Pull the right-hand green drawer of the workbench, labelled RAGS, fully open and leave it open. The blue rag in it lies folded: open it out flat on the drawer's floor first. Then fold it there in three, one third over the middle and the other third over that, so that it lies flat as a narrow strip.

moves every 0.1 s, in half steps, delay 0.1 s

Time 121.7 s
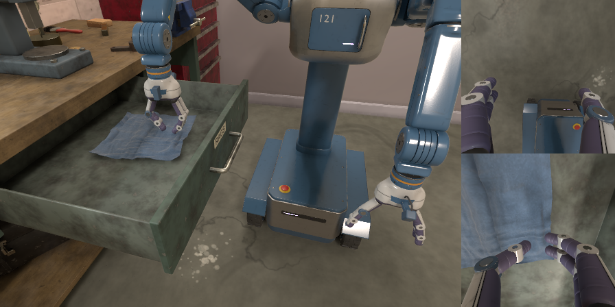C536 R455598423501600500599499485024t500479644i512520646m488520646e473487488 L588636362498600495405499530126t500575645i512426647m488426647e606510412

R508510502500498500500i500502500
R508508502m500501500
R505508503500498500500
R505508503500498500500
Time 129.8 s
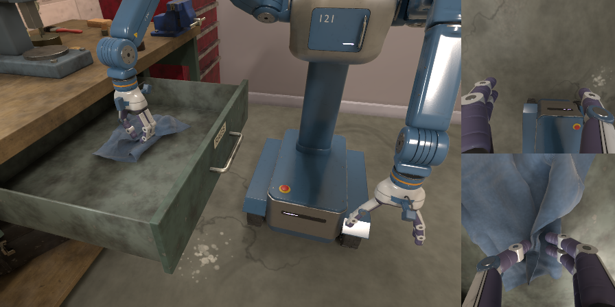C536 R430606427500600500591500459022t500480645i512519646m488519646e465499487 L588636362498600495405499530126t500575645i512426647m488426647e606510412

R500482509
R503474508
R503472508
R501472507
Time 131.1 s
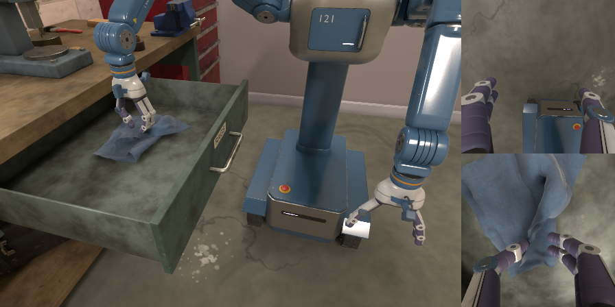C536 R432596428500600500592500461045t500468646i512530647m488530647e466494493 L588636362498600496405499530126t500575645i512426647m488426647e606510412

R516474518500496500500
R516474518501494498500
R516474518501494498500
R518474519500496500500
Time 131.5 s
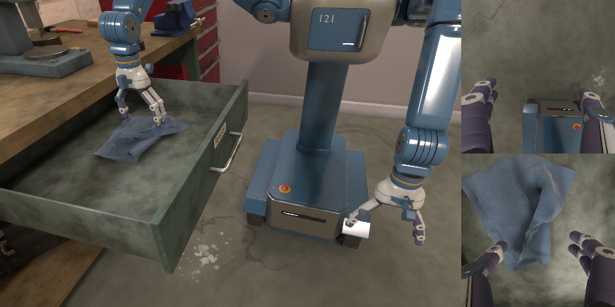C536 R435591430500600500594500465103t500439646i512560647m488559647e465491498 L588636362498600495405499530126t500575645i512426647m488426647e606510412

R518472519502496501500
R518474519502496501500
R517474516501494498500
R517474516501494498500
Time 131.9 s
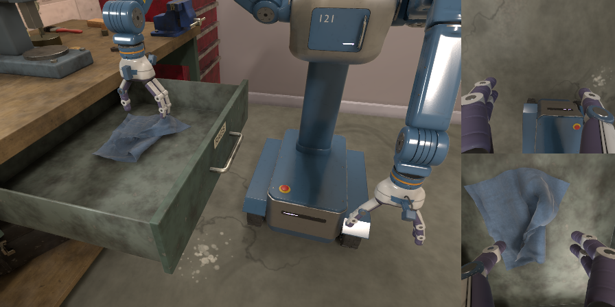C536 R438586431500600500595500468104t500439646i512560647m488560647e466490502 L588636362498600495405499530126t500575645i512426647m488426647e606510412

R516474518
R516476518500496500500
R510484516
hold
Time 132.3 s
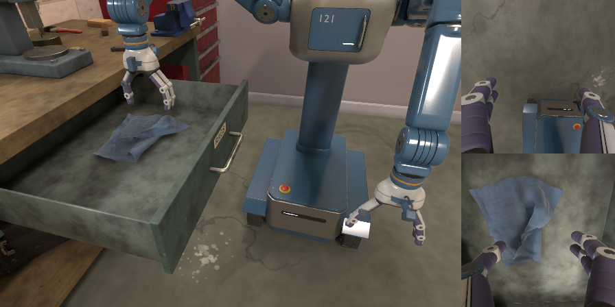C536 R442581433500600500596500472104t500439646i512560647m488560647e466488507 L588636362498600495405499530126t500575645i512426647m488426647e606510412

hold
hold
R506504511500504500500t500513500i500488500m500488500
R510512516500510500500
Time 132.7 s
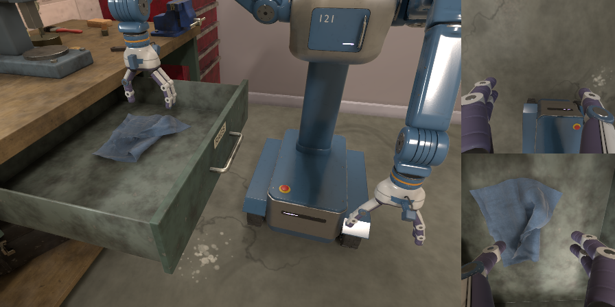C536 R442581433500600500596500472104t500439646i512560647m488560647e466488507 L588636362498600495405499530126t500575645i512426647m488426647e606510412

R513516519500514500500i500488500m500488500
R512516521501514498500t500504500i500488500m500488500
R514518522501512498500t500503500i500488500m500488500
R514520522500514500500t500504500i500488500m500488500
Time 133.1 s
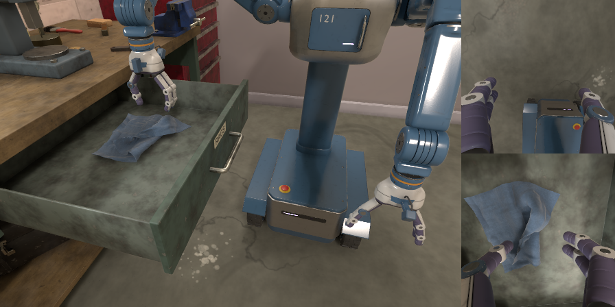C536 R444584435500600500594500465077t500451646i512546647m488546647e465489509 L588636362498600495405499530126t500575645i512426647m488426647e606510412

R514520522502516501500t500507500i500488500m500488500
R516522523503516499500t500509500i500488500m500488500
R518522524501516498500t500509500i500489500m500489500
R518522524500516500500t500512500i500495500m500495500
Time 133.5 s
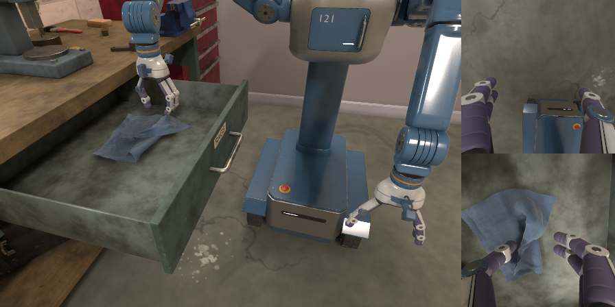C536 R447589437501600500589500455056t500458646i512531647m488531647e463492511 L588636362498600495405499530126t500575645i512426647m488426647e606510412

R515522525500516500500t500512500i500496500m500496500
R515522525500516500500t500502500i500499500
R517522525501516498500t500508498i500492498m500492498
R515520525501516498500t500505500i500499500m500499500
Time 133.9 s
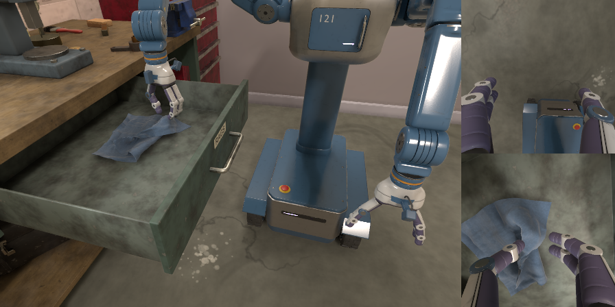C536 R450594440500600500584500446038t500470646i512525647m488524647e461496514 L588636362498600495405499530126t500575645i512426647m488426647e606510412

R515520525500514500500t500509498i500495499m500495499
R515520525500514500500t500501501i500503501m500503501
R513516524501512498500
R512514523503512499500t500498501
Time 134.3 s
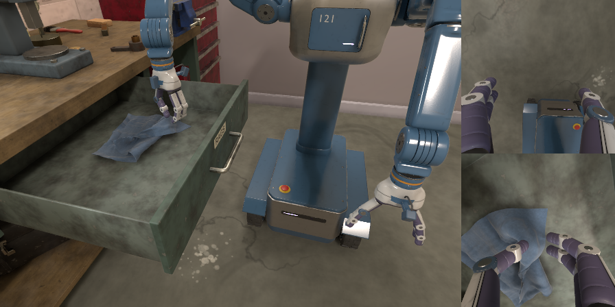C536 R453600443501600500577499436029t500476645i512522646m488521646e458500516 L588636362498600495405499530126t500575645i512426647m488426647e606510412

R511512520502512501500
R511514520500510500500
R507518519
R503524517501502498500
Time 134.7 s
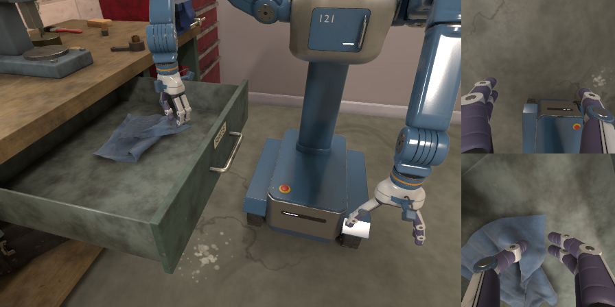C536 R455603444500600500572500431032t500475646i512524647m488523647e458501517 L588636362498600495405499530126t500575645i512426647m488426647e606510412

R500528513
R501524512
R500514513
hold
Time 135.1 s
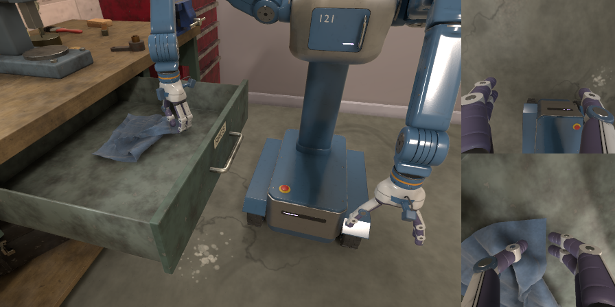C536 R455609444501600500572500431032t500475646i512524647m488524647e458502513 L588636362498600495405499530126t500575645i512426647m488426647e606510412

R500498513
hold
Rt500505500i500495500m500495500
hold
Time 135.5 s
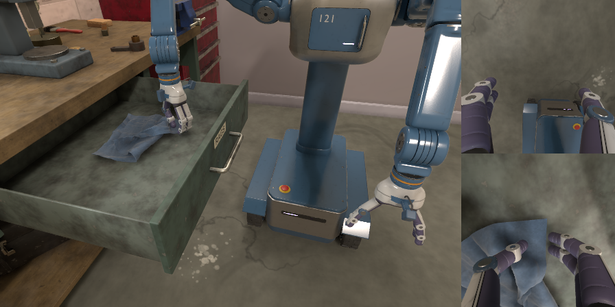C536 R455609444501600500572500431031t500475645i512524647m488524647e458502513 L588636362498600495405499530126t500575645i512426647m488426647e606510412

R500500513497500501500t500505500i500495500m500495500
Rt500505500i500495500m500494500
Rt500504500i500495500m500495500
Rt500504500i500495500m500494500
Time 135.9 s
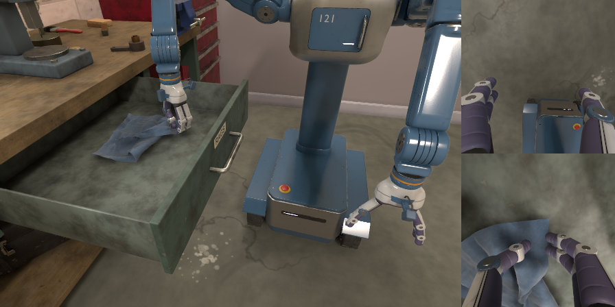C536 R455609444500600499572500431020t500481645i512518647m488518647e457503514 L588636362498600495405499530126t500575645i512426647m488426647e606510412

Rt500504501i500495500m500494500
Rt500504501i500495500m500494500
Rt500504501i500495500m500494500
Rt500505500i500494500m500494500
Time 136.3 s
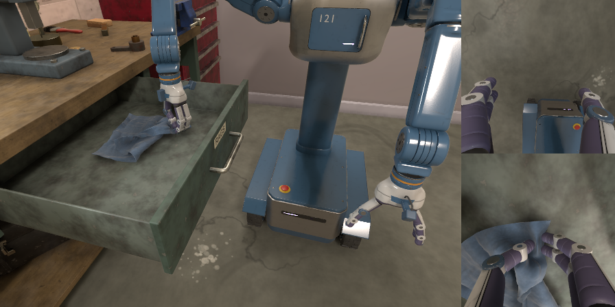C536 R455609444500600499572500431008t500487645i512513647m488511647e457503514 L588636362498600495405499530126t500575645i512426647m488426647e606510412

Rt500505500i500494500m500494500
Rt500505500i500494500m500494500
Rt500504500i500494499m500494499
Rt500501500i500494499
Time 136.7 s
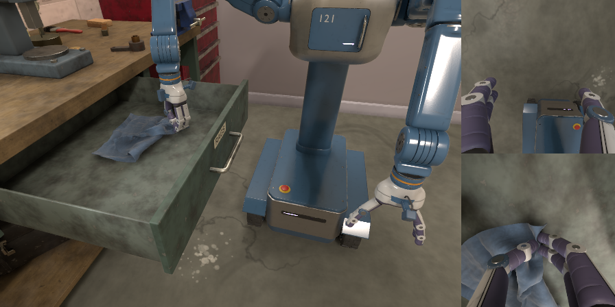C536 R455609444500600499572499431000t500492646i512507647m488506648e457503514 L588636362498600495405499530126t500575645i512426647m488426647e606510412

Rt500504498i500496498
Rt500508496i500493497m500491496
Rt500512494i500490495m500489494
Rm500489495
Rt500512495
hold
R502490514
R503478517503498499500
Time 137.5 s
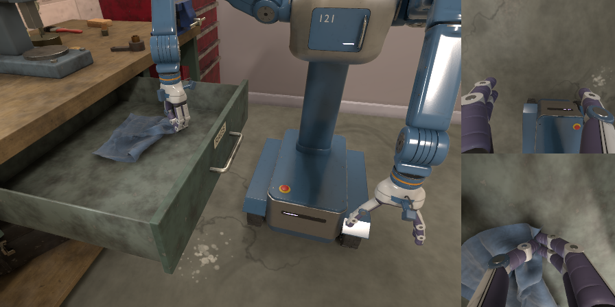C536 R455609444500600499572499431000t500493646i512505647m488505647e457503514 L588636362498600495405499530126t500575645i512426647m488426647e606510412

R503464523503490499500
R505458528503484499500
R506464531501482498500
R505472528503484499500
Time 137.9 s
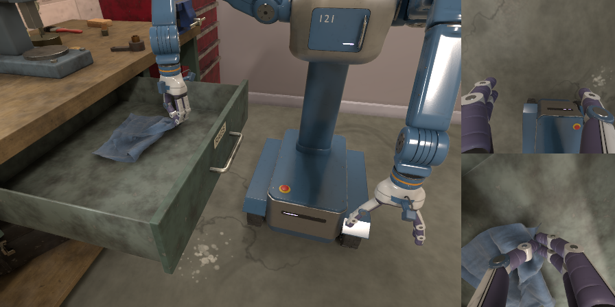C536 R456602446500600500578500438000t500493646i512505647m488505648e456506522 L588636362498600495405499530126t500575645i512426647m488426647e606510412

R502484525
hold
R501496518
hold
